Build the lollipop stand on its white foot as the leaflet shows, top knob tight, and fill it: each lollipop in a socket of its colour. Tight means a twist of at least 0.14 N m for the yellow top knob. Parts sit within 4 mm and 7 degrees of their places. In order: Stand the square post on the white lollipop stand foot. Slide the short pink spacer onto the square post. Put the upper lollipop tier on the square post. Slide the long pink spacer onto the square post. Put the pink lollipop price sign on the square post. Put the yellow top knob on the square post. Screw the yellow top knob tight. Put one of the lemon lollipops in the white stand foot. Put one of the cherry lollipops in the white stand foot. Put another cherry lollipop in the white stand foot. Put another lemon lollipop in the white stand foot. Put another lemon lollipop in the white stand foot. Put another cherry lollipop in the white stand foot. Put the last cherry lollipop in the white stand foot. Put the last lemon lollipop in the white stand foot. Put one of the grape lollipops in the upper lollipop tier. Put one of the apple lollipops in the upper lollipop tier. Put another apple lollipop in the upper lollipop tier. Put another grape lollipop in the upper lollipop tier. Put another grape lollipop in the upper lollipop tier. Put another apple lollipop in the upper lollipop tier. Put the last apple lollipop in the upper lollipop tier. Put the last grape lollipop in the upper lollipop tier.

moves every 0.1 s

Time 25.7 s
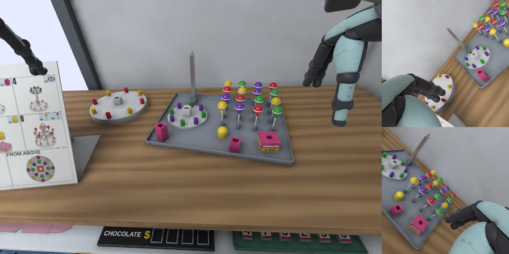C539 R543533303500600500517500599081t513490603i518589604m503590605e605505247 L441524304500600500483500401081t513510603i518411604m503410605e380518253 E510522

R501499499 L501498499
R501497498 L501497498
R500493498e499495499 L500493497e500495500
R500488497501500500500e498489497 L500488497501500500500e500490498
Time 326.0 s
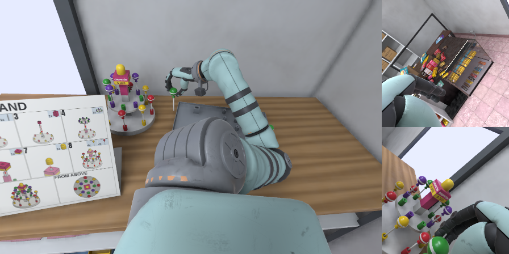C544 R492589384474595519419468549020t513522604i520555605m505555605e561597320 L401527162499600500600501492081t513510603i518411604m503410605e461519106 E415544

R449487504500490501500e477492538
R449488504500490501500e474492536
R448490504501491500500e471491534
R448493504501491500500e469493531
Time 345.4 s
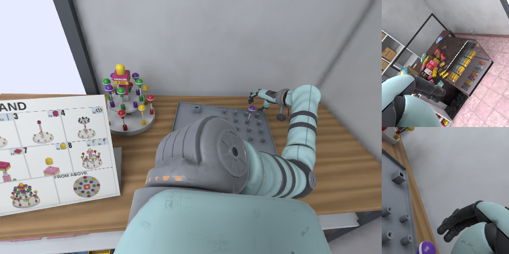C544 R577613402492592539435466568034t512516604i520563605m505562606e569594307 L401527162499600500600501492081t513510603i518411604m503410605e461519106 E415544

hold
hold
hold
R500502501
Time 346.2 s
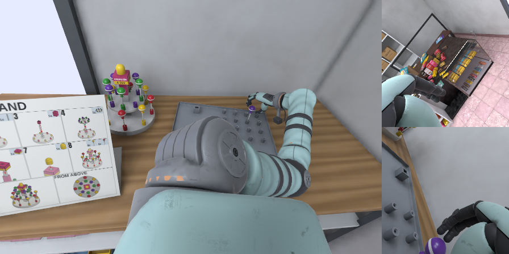C544 R577618404492592538435466568031t512517604i520561605m505561606e568596308 L401527162499600500600501492081t513510603i518411604m503410605e461519106 E415544

R499503502i500495500
R500500501t500504500i500495500m500494500
Rt500504500i500495500m500494500
Rt500501500i500495500m500499499
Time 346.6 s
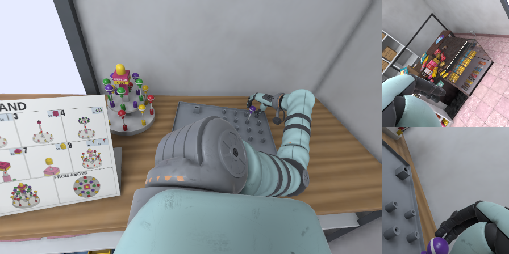C544 R577618404492592539435466568022t513521605i520555605m505555606e567596309 L401527162499600500600501492081t513510603i518411604m503410605e461519106 E415544

Rt500499500i500495500
Rt500502500i500499500m500497499
Rt501508499i500498499m500495499
R500498500t501508498i500499499
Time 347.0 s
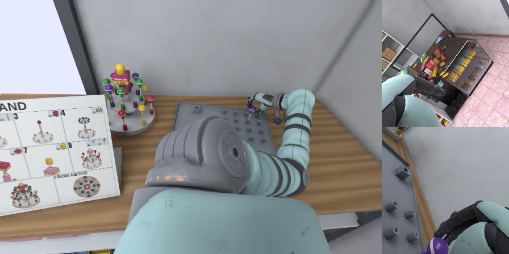C544 R577618404492592539435466568021t513521605i520554605m505555605e567596309 L401527162499600500600501492081t513510603i518411604m503410605e461519106 E415544

R500490500i499498499
R498481499t500508498i499497499m500495498
R490478498500497500500
R480478498500493500500
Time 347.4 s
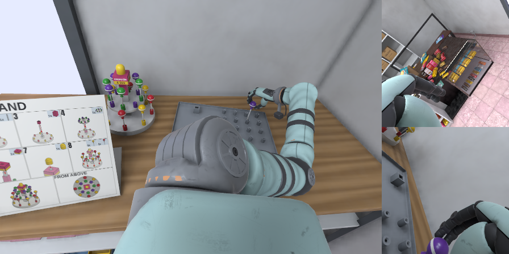C544 R574611404491592538433466566020t513521604i520554605m505554605e569594308 L401527162499600500600501492081t513510603i518411604m503410605e461519106 E415544

R466481497500489500500t500509498e500499501
R454485495500487500500t501510498i500496499m500494498e497503502
R449487495500485500500t501511498e497502504
R448487495500484501500i499495499m500493498e497501507
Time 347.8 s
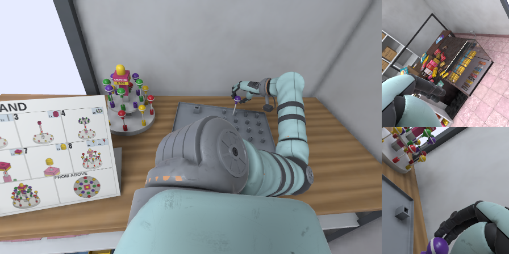C544 R554605402484592536421466551020t513522604i520554605m505555605e569594309 L401527162499600500600501492081t513510603i518411604m503410605e461519106 E415544

R448488495500483501500
R448488495500482501500
R448487495500482501500
R447487495500481500500
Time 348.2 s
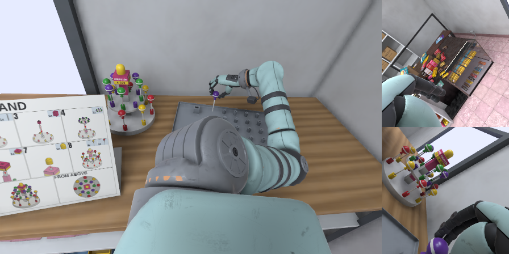C544 R531600399475592531410466529020t513521605i520554605m506554606e567593314 L401527162499600500600501492081t513510603i518411604m503410605e461519106 E415544

R447487495500481500500e490496523
R448488495500482501500
R448488496500482501500
R448487495500482501500
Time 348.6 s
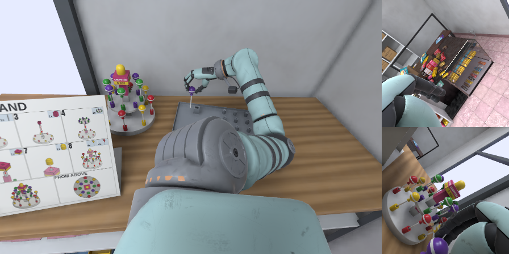C544 R507595397468592523406466503020t513521605i520554605m506554606e563591324 L401527162499600500600501492081t513510603i518411604m503410605e461519106 E415544

R448487495500482501500
R448487495501482500500
R448487495501483500500e475493530
R448487495500484501500
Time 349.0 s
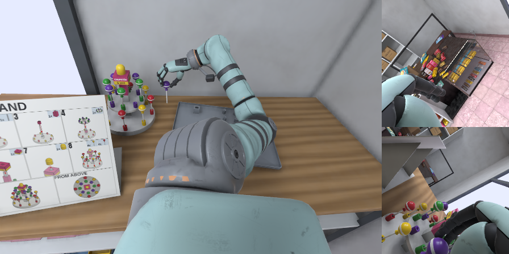C544 R484590395463592514409466478020t513521605i520554605m506554606e554586337 L401527162499600500600501492081t513510603i518411604m503410605e461519106 E415544

R448487495500484501500
R450488495500485500500
R455492495501487500500
R464497496501490501500
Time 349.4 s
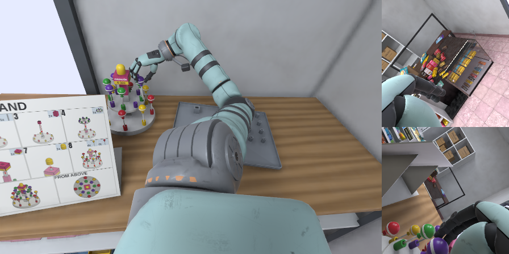C544 R463587393461592505415466458020t513521605i520554605m506554606e541581349 L401527162499600500600500492081t513510603i518411604m503410605e462519106 E415544

R479503497500494501500
R492508498t500511497i500497499m499493497
hold
R502501499
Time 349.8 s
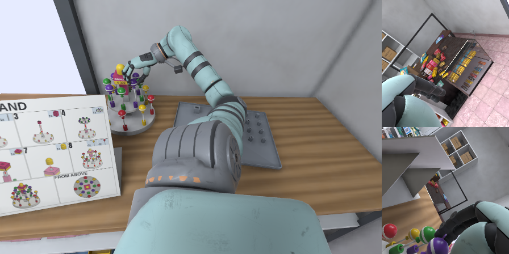C544 R459590392460592504417466456020t513521604i520554605m505554605e536582351 L401527162500600500600500492081t513510603i518411604m503410605e462519106 E415544

hold
R501498499
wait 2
R502498499
hold
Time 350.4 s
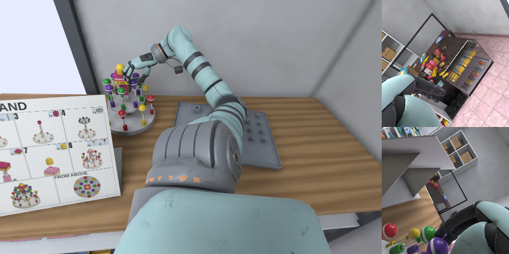C544 R459590392460592504417466456020t513521604i520554605m505554605e536582351 L401527162500600500600500492081t513510603i518411604m503410605e462519106 E415544

hold
hold
R500498499
R498498499
R496499499
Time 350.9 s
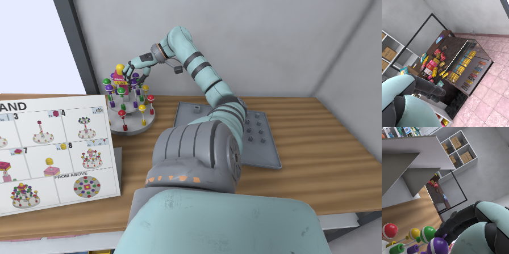C544 R459590392460592504417466456020t513521604i520554605m505554605e536582351 L401527162500600500600500492081t513510603i518411604m503410605e462519106 E415544

R497501499
R499503499
R500503499
R501503499
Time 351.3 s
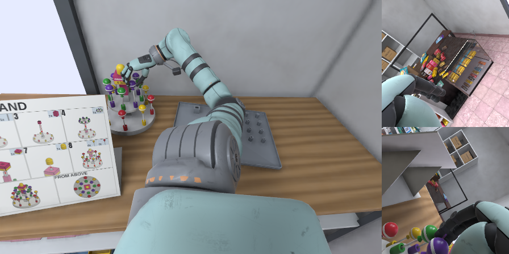C544 R458592392460592504417466456020t513521604i520554605m505554605e535583351 L401527162500600500600500492081t513510603i518411604m503410605e462519106 E415544

R502504499500499501500
R502504500499499502500
R503503500498500503500
R503503500
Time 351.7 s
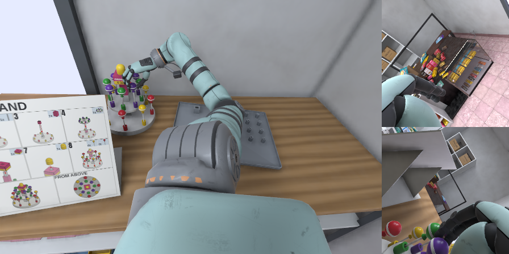C544 R458594392458591502418463456020t513521604i520554605m505554605e535585350 L401527162500600500600500492081t513510603i518411604m503410605e462519106 E415544

R503504500499500502500
R503504500499500503500t499509498m500494497
Rt500504499i500499500m500497499
Rt500499500i500501500m500501500
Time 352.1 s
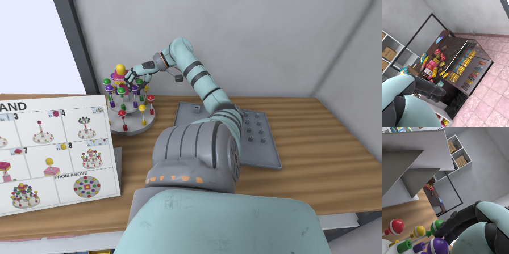C544 R459596393455589501420460456020t513521604i520554605m505554605e535587349 L401527162500600500600500492081t513510603i518411604m503410605e462519106 E415544

R501498499m500501500
Rt500499500i500502500m500502500
Rt500498500i500503500m500502500
Rt500496500i500505500m500504500
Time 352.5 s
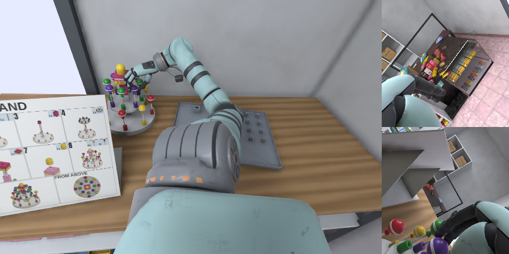C544 R459596393455589501420460456024t513519604i520556605m505556606e535588349 L401527162500600500600500492081t513510603i518411604m503410605e462519106 E415544

Rm500504500
Rt500499500i500503500m500504500
Ri500502500
hold
hold
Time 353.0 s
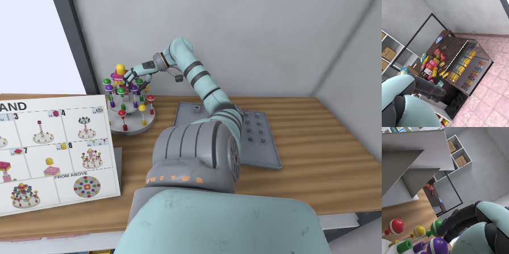C544 R459596393455589501420460456031t513517604i520561605m505561606e535587349 L401527162500600500600500492081t513510603i518411604m503410605e462519106 E415544

R505490499
R510482498500501500500
R520480492500503500500
R530480485500506500500
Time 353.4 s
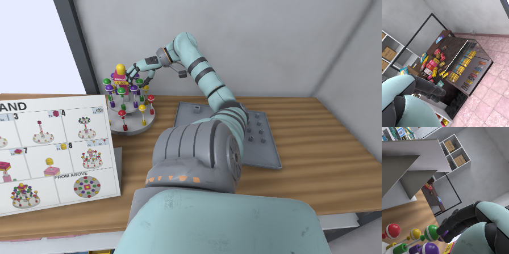C544 R463591391455589502418460458032t513517604i520561605m505561606e540585348 L401527162500600500600500492081t513510603i518411604m503410605e462519106 E415544

R538483478500510500500
R544486473500512500500e540509466
R544489473499511501500
R539493476499509501500
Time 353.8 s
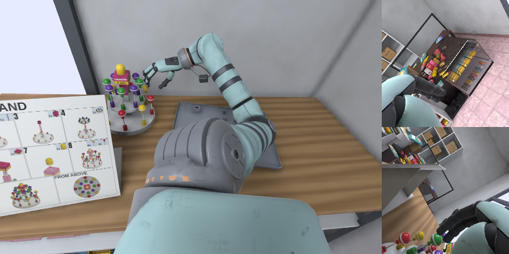C544 R481585382456589510413460472032t513517604i520561605m505561606e556588335 L401527162499600500600500492081t513510603i518411604m503410605e461519106 E415544

R528500482499506500500
R517504489499504500500
R508503496
R502501499
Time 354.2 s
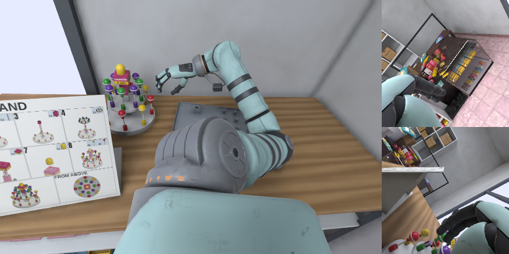C544 R489586377456589513411459479032t513517604i520561605m505561606e562590326 L401527162499600500600501492081t513510603i518411604m503410605e461519106 E415544

hold
hold
hold
hold
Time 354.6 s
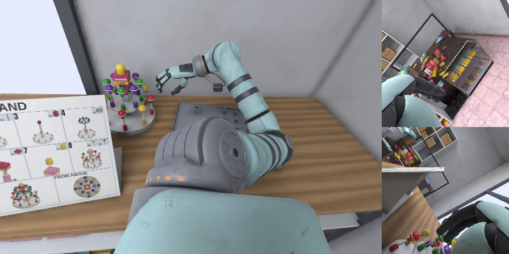C544 R489586377456589512411459479032t513517604i520561605m505561606e562590326 L401527162499600500600501492081t513510603i518411604m503410605e461519106 E415544

R500499499
hold
hold
hold
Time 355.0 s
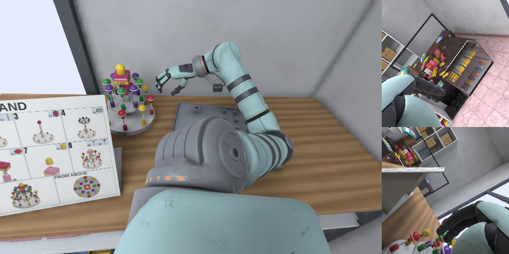C544 R489586377456589512411459479032t513517604i520561605m505561606e562590326 L401527162499600500600501492081t513510603i518411604m503410605e461519106 E415544

hold
hold
hold
hold
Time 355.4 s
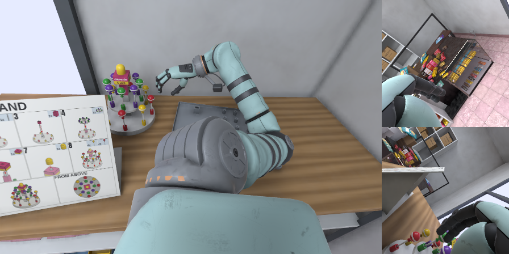C544 R489586377456589512411459479032t513517604i520561605m505561606e562590326 L401527162499600500600501492081t513510603i518411604m503410605e461519106 E415544

done
